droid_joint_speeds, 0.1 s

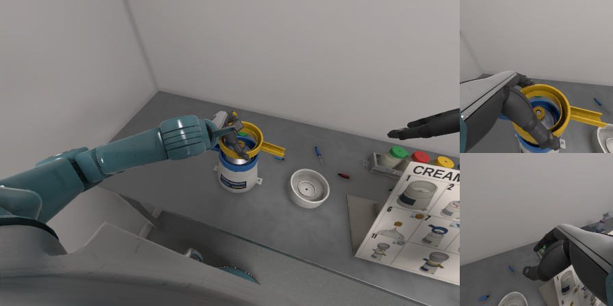R joints 54 46 -33 139 34 -108 110, 476 -213 334, 44 43 -79, 71 -71 0, 26, tips 15 19 124, 15 75 126, 7 44 74. L joints 39 40 -51 136 12 -88 109, 458 112 205, 32 -53 -78, -86 -52 0, 96, tips 15 20 119, 22 -112 121, 4 -111 123. Torso joints 343. Base. Head 20 53. Camera 126 25 591, 57 20 -80, 34 -94 0

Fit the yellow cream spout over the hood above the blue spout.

[-0.01, 0.01, 0.01, -0.01, 0.00, 0.02, 0.00, 0.74, 0.000, 0.000, 0.000, 0.000, 0.000, 0.000, 0.000, 0.000, 0.000, -0.23, 0.06, -0.07, -0.16, -0.24, 0.38, 0.04, 0.00, 0.000, 0.000, 0.000, 0.000, 0.000, 0.000, 0.000, 0.000, 0.000, 0.000, 0.000, 0.000, 0.00, 0.00, 0.00]
